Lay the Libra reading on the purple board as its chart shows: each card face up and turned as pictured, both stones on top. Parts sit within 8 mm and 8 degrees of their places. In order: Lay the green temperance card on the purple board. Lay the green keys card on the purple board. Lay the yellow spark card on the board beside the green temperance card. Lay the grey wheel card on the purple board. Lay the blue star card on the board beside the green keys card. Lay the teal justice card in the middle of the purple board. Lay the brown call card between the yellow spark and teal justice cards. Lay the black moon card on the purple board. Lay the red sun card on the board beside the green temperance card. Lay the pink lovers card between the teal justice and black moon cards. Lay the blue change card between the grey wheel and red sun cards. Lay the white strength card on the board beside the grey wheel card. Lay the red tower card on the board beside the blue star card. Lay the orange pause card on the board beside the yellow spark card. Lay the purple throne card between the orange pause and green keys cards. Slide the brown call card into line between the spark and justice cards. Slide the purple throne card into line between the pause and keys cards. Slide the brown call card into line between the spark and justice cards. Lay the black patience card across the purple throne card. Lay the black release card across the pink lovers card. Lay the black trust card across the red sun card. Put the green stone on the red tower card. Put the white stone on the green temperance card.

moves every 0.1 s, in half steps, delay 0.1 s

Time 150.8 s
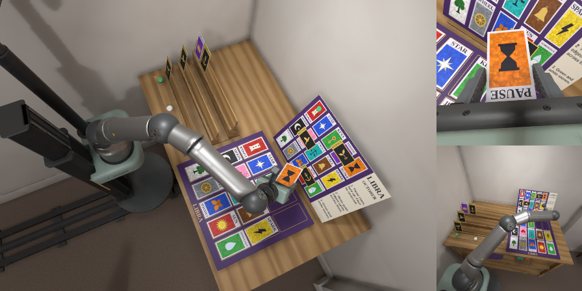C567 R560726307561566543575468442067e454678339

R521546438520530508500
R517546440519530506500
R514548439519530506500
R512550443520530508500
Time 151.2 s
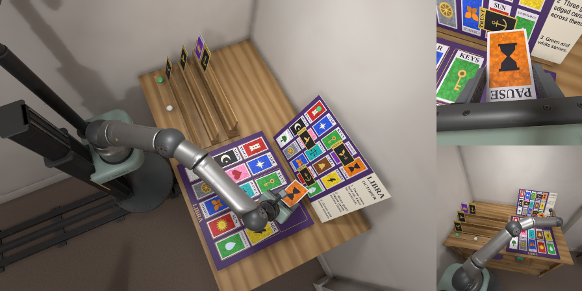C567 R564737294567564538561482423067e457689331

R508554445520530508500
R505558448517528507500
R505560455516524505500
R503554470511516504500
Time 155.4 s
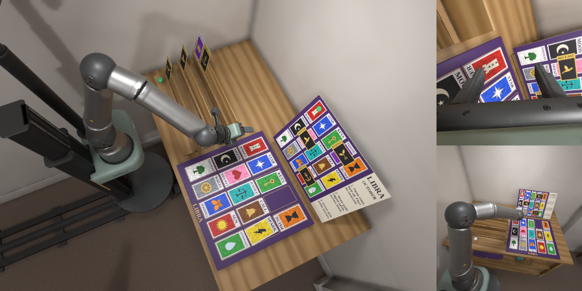C567 R520723364562569537571430512072e407638368

R462486577476474492500
R464486576477474489500
R463486574477474489500
R462486577476474492500
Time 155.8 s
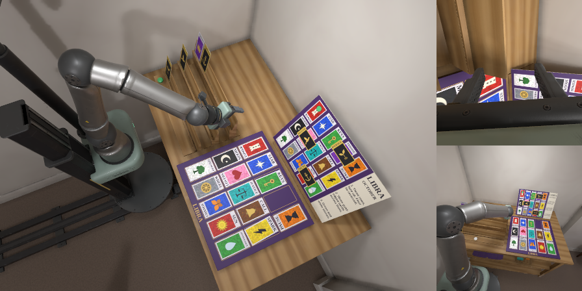C567 R512720381561571536560430538072e395635367

R462486577476474492500
R462486577477474489500
R464488576477476489500
R465488578478474491500
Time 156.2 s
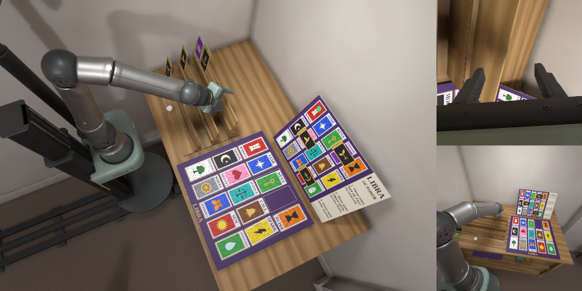C567 R503717398559573534544435562072e388634365

R463490579476474492500
R464488576475474490500
R464488576477474489500
R464490576477474489500
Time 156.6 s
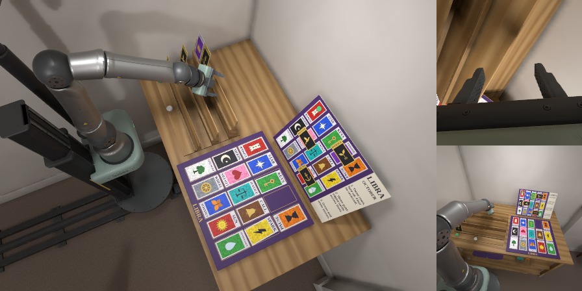C567 R495714415558575532526446580072e384633365

R465490578475474490500
R465490578476474492500
R464492576478474491500
R464492576477474489500
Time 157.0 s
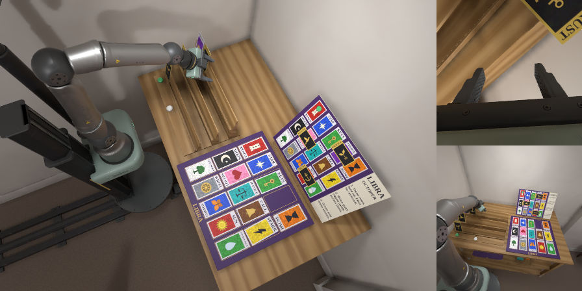C567 R487712432558576530505460592072e384633367

R465494578477474489500
R466494580477474489500
R465494578475474490500
R465496578475476490500
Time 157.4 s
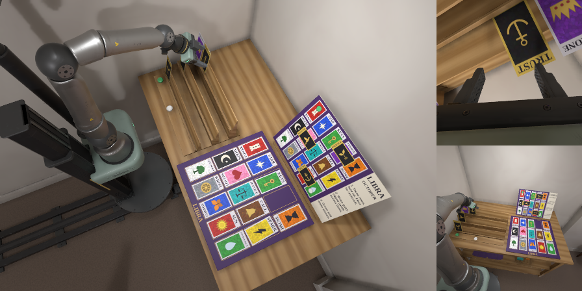C567 R479710450558576527483478596072e386634374

R468498579478476491500
R470500580479476490500e504510549
R477506572483482493500
R485512559491490496500
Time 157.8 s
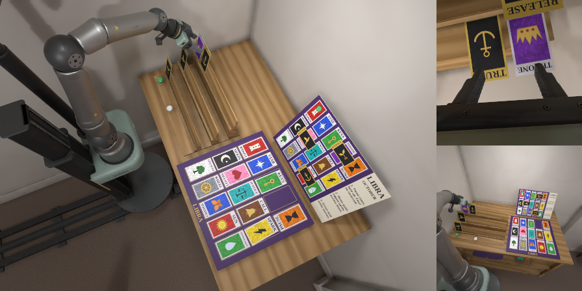C567 R472710467559577525465497594072e387636384

R503518537496494497500
R513520518
hold
R503504501
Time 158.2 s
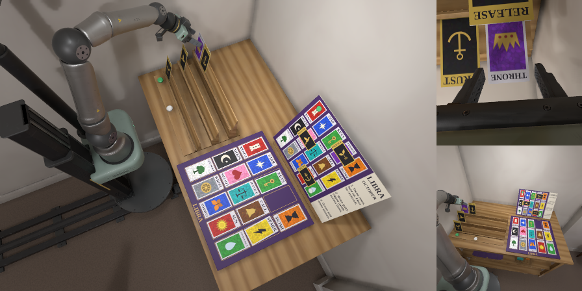C567 R473714474559577524462500592072e389638390

R500500500
hold
hold
R503504501
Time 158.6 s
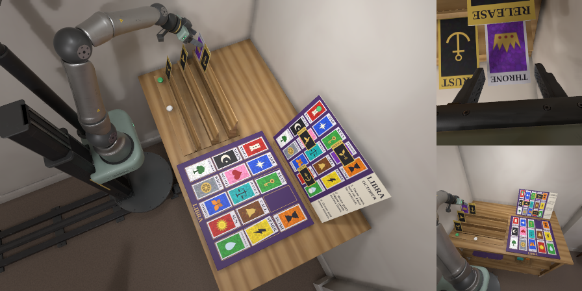C567 R473714474559577525461500592072e389638390

R507510501
R508512503
R508510503
R505506502
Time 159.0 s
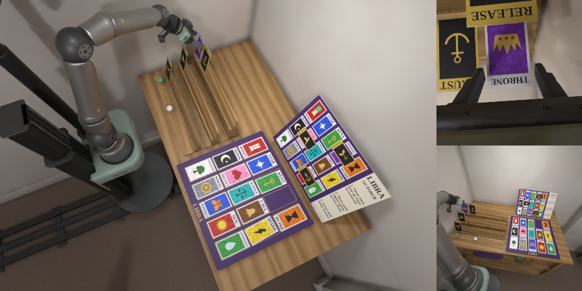C567 R474716475559577525461500592072e390639391

hold
hold
R505506502
R511514504
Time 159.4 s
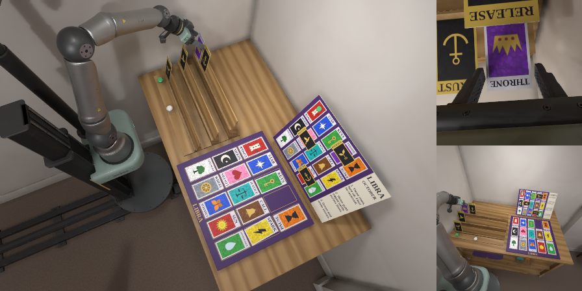C567 R475717475559577525461500592072e391639392

R512516505
R511512504
R506508504
hold
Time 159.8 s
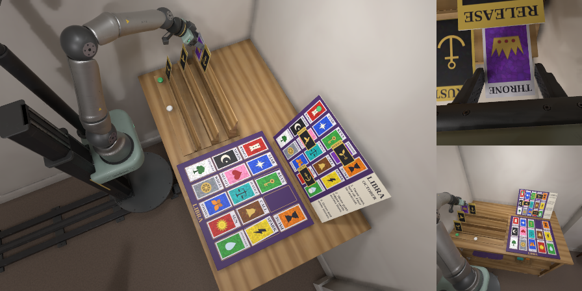C567 R477720476559577525462500592072e392640394

hold
R500500500500500500494
R500500500
hold
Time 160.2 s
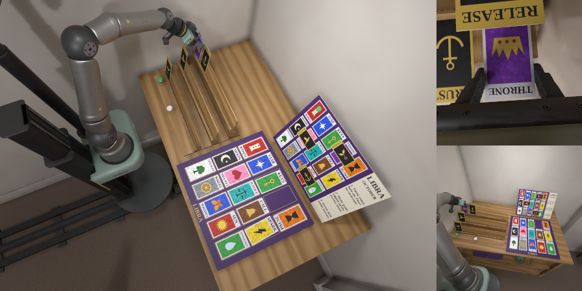C567 R477720476559577525462500592067e392640395

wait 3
R500476500
R499454498
R496450487
R496454475
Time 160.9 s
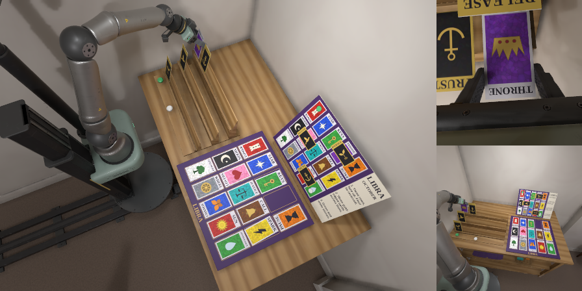C567 R477713475559577525461500592067e391639391

R511464445
R527476415
R536486402
R537494399
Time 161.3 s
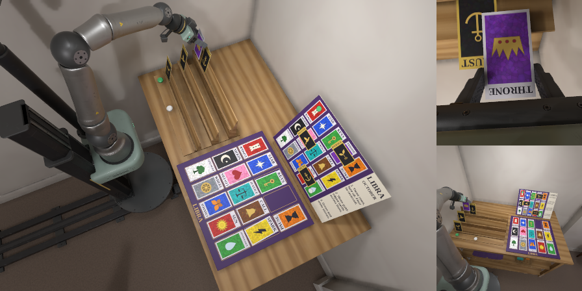C567 R480707464559577525462500592067e389636383

R539500398
R540502397
R541504399
R541504399
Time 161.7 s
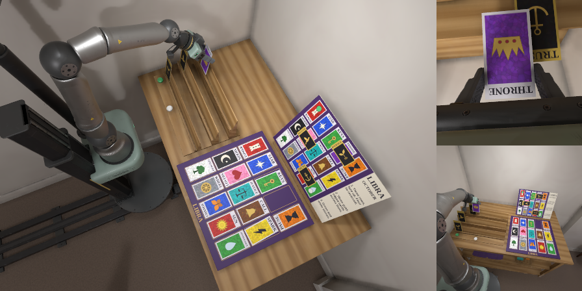C567 R488706441559576525461500592067e387634372

R540506400
R539508398
R540508397
R541510399
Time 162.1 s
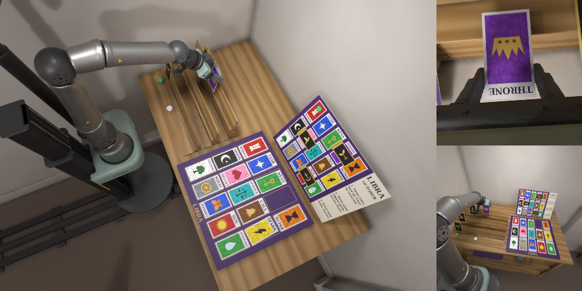C567 R498708416559576525462500592067e386633366

R542510401
R540510400500498500500
R541510399
R541512399
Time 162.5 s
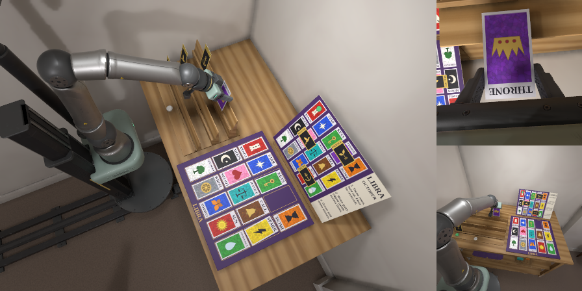C567 R508710393559577526461499592067e390634365

R542514401
R542512401
R542514401
R543516403
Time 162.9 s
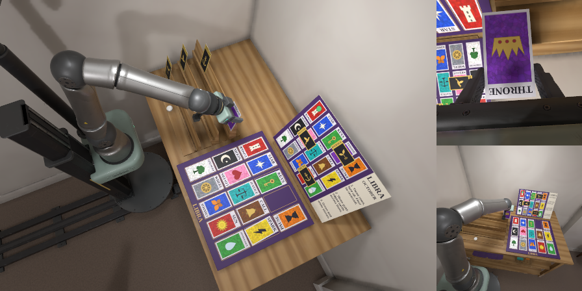C567 R517713371559577526461500592067e400636365

R545516402499500498500e564520497
R545516402
R546518404
R546520404
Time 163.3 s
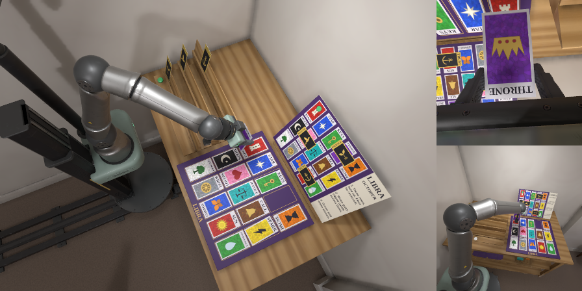C567 R527716349559576525461500592067e415641363

R547522405
R547524405
R549526404
R548526407
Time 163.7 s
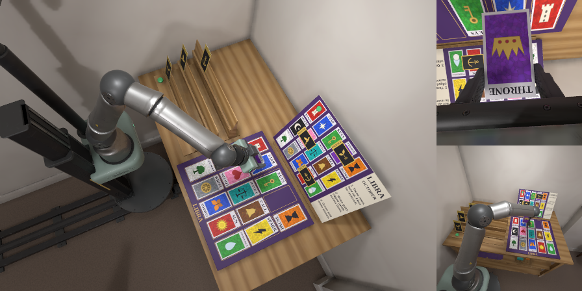C567 R537721330559576526460500592067e427648357

R548530407499498498500
R549536411e565566446
R548542416e561572447
R541548426e551570446
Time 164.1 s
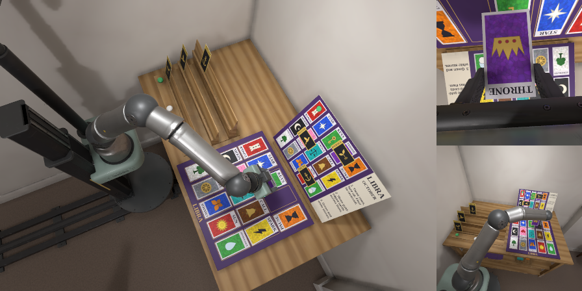C567 R549729308559576526459500591067e445665343

R528546448e535552458
R516538474e522532476
R507520492
hold
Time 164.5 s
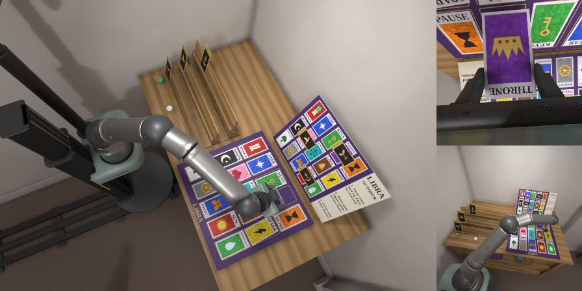C567 R554738298559576526459500591067e450673337

hold
R500500500
R500502500
R508512503
R517524507
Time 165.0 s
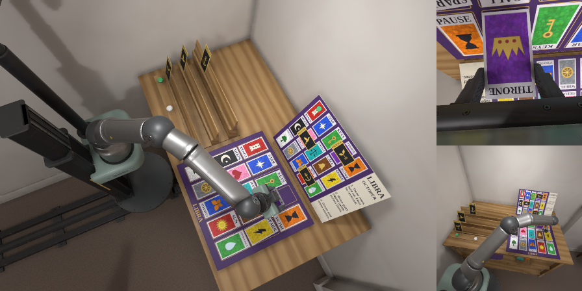C567 R555739298560576526460501591067e450674337

R529528514
R538524517
R539530516
R535534516
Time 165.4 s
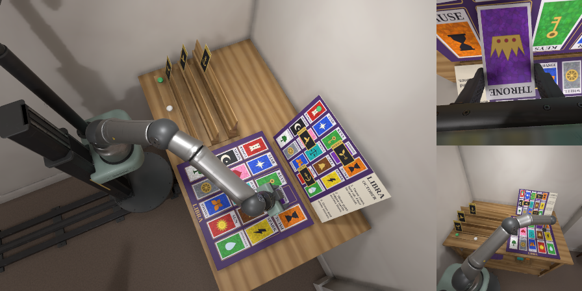C567 R561744301560576526460500591067e455681336

R529534514
R526532512502500499500
R521532507
R516534505500500500497
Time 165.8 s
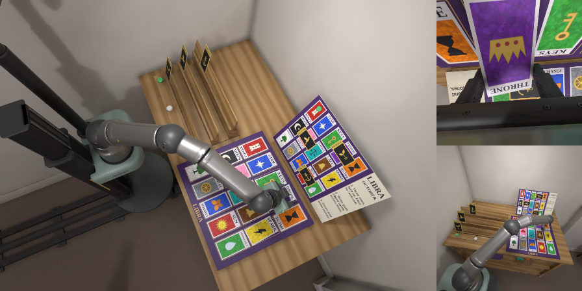C567 R568752304559576527459500591066e459688336

R514532506500500500490
R512526505500500500490
R504516503500500500510
R500504500
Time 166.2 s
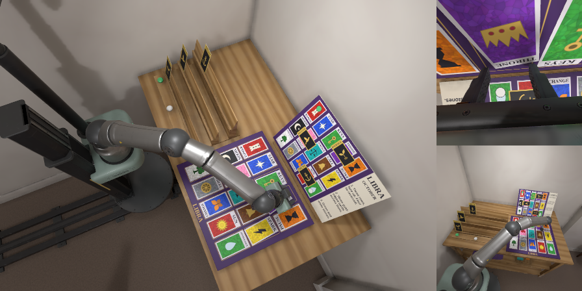C567 R570758305559576527459500591057e461692335

hold
hold
R497482499
R490468494500498500468
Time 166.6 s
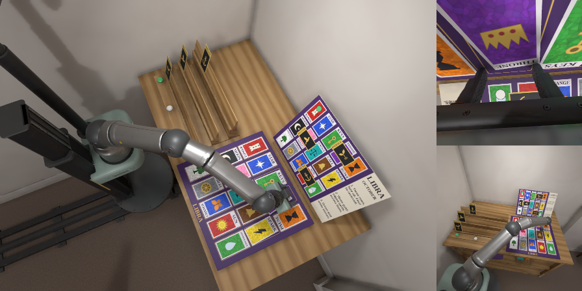C567 R570758305559576527459500591066e460692335

R462472481498494505500
R434488466495490512500
R421490459490484516500
R421492459489480519500
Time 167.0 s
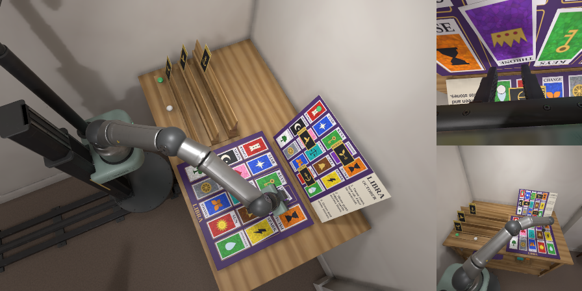C567 R560753299553580527454500589034e456684333

R431498465490482516500
R444506472495488512500
R470520484
R489528492
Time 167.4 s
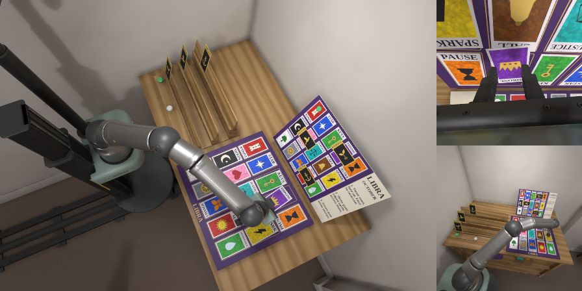C567 R546753292542586528445500583034e453681331

R500520500
R500506500
hold
hold
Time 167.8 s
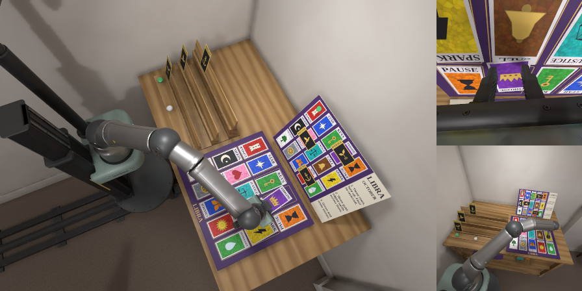C567 R546757292542586528445500583034e454682331

R500506500
R500512500e505506506
R500514500
R501512502
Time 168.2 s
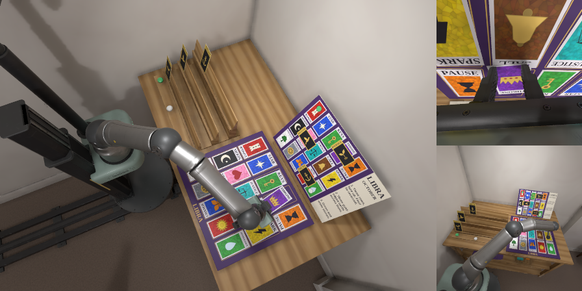C567 R546759292542586528445500583034e455683331

hold
R500504500498502501500
R501504502
R501504502500502500500
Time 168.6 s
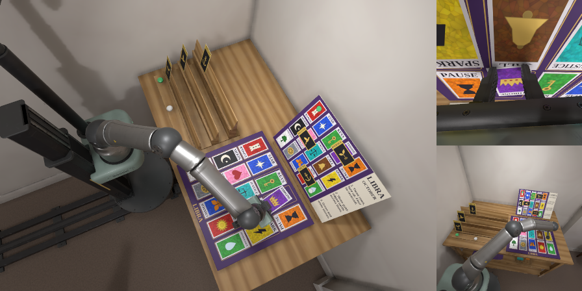C567 R546759292542587527445500584034e455683332

R503504501500504500500
hold
R504504503500502500500
R504504503500502500500
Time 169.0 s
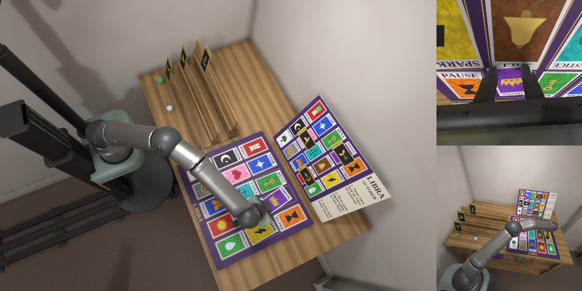C567 R546759292543587526447500585034e455682332

R504504503500502500500
R504504503500502500500
R502504504500502500500
R502504504500502500500
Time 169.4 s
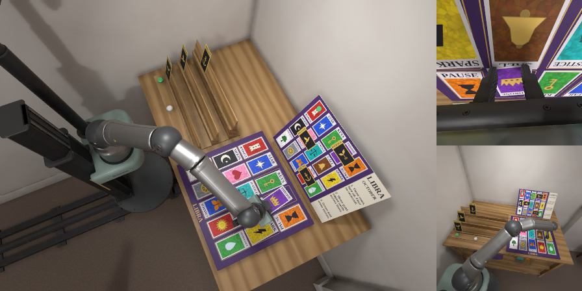C567 R546759292543587526448500586034e455682333

R502504504500502500500
R504504503500504500500
hold
R504504503
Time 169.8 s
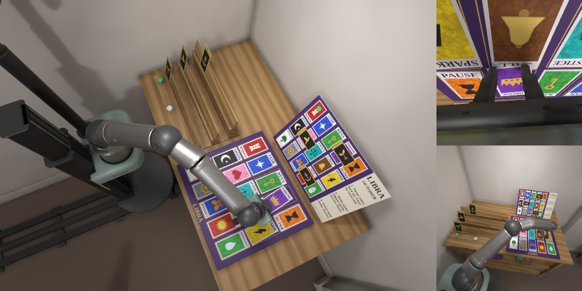C567 R547759293544587525450500587034e455682333

R504504503500502500500
R504504503500504500500
hold
R502504504500502500500
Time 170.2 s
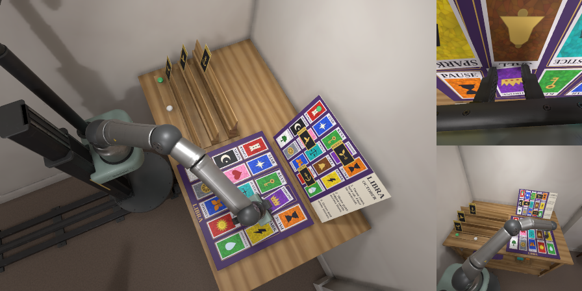C567 R547759293544587524452500587034e455682334

R502504504500502500500
R503504505500502500500
R504504504500502500500
R504504504500502500500
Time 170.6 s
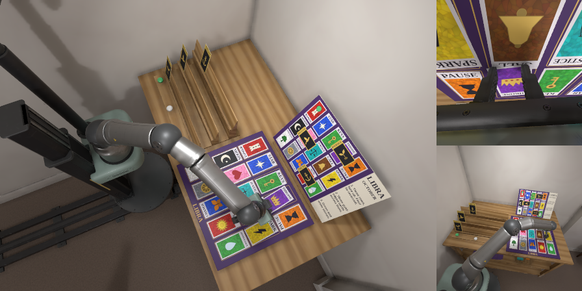C567 R547759293544587523453500588034e455681335

R504504503500502500500
R502504504500504500500
R502504504
R504504503500502500500
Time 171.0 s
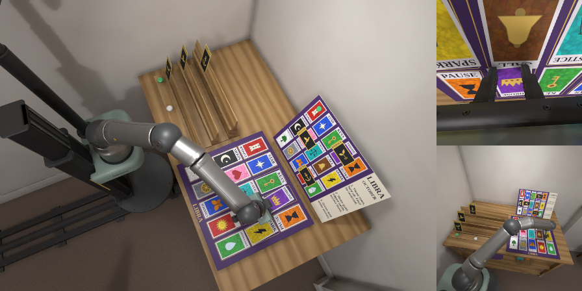C567 R547759293545587522455500589034e455681335

R504504503
R504504503500502500500
R502504504
R502504504500504500500
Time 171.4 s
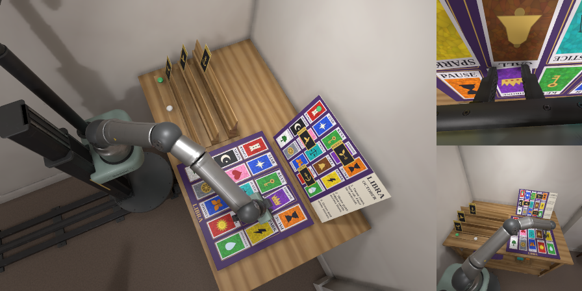C567 R548759294545587522456500590034e455681336

R502504504
hold
R504504503500502500500
hold
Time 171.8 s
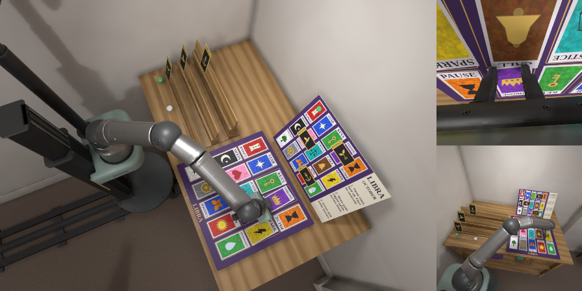C567 R548759294545587521458500591034e455680336

R504504503500502500500
R504504503500504500500
R504504504
R505504506
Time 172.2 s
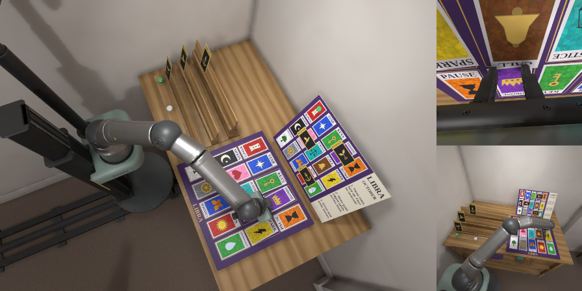C567 R548759294546587520459500591034e455680337

R505504506
R505504506
R507504505
R507504505
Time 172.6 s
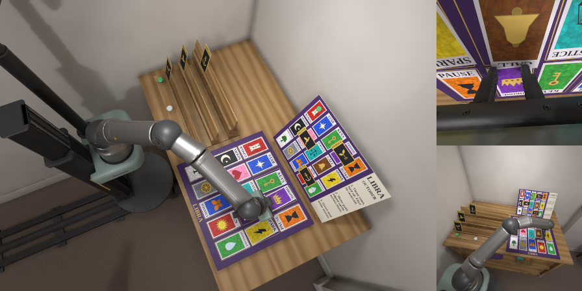C567 R549759295546587520460500591034e455680337

hold
R502502504
R498492501
R496482500
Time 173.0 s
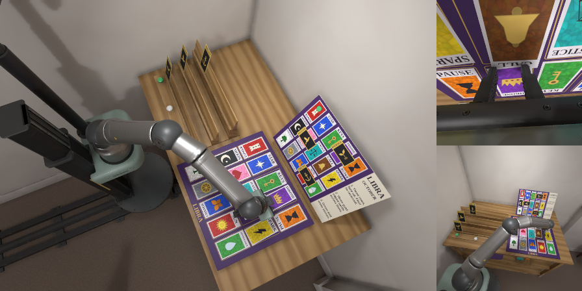C567 R549759296545587520459500591034e455680338

R496484497
R499494498
hold
hold
R485496496500502500500
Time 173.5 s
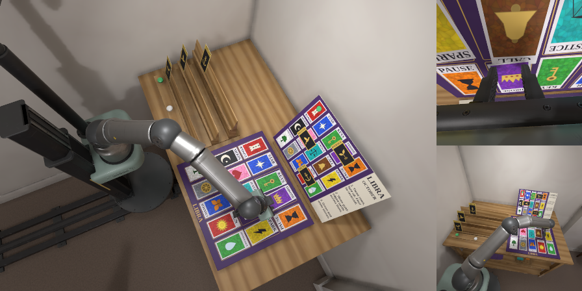C567 R549757295546587520459500591034e454679338

R470496495500504500500
R462498495500504500500
R462504495500506500500
R463508494
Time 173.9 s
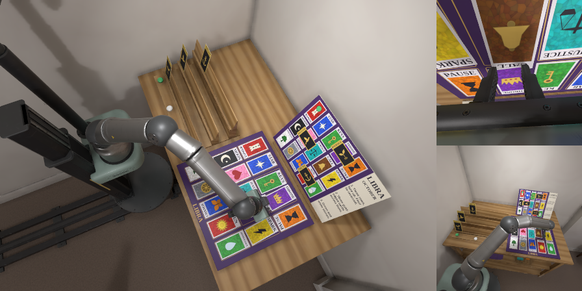C567 R542756294546587519462500593034e450673339

R468512494501502502500
R482514495501502502500
R495514498
hold
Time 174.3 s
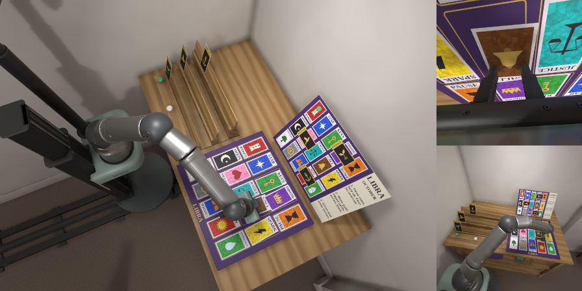C567 R537759293547587518464500593034e449671339

hold
R498504496500498500500
R496504496
R494504492500498500500
